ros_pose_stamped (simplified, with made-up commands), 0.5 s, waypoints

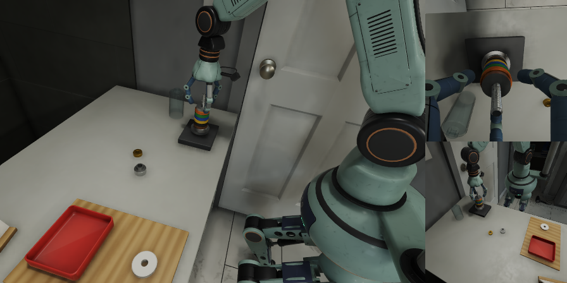R 425 -177 145, 0 1 -100, 53 85 1, 66, tips 0 -41 147, 36 21 147, -36 21 147. Base. Camera 282 487 521, 11 -78 -62, -96 -23 13
pose: {position: {x: 0.4253, y: -0.1765, z: 0.1447}, orientation: {x: 0.277, y: 0.961, z: 0.005, w: 0.000}}
gripper: {position: 0.0664}
thumb: {thumb_x: 0.0000, thumb_y: -0.0410, thumb_z: 0.1466}
index: {index_x: 0.0358, index_y: 0.0206, index_z: 0.1466}
middle: {middle_x: -0.0357, middle_y: 0.0207, middle_z: 0.1468}
base: {forward: 0.0000, left: 0.0000, turn_left: 0.000}

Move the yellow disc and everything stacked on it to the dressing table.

pose: {position: {x: 0.4249, y: -0.1755, z: 0.0907}, orientation: {x: 0.312, y: 0.950, z: 0.003, w: 0.002}}
gripper: {position: 0.0663}
thumb: {thumb_x: 0.0000, thumb_y: -0.0417, thumb_z: 0.1462}
index: {index_x: 0.0365, index_y: 0.0210, index_z: 0.1463}
middle: {middle_x: -0.0356, middle_y: 0.0204, middle_z: 0.1468}
base: {forward: -0.0002, left: 0.0000, turn_left: 0.000}
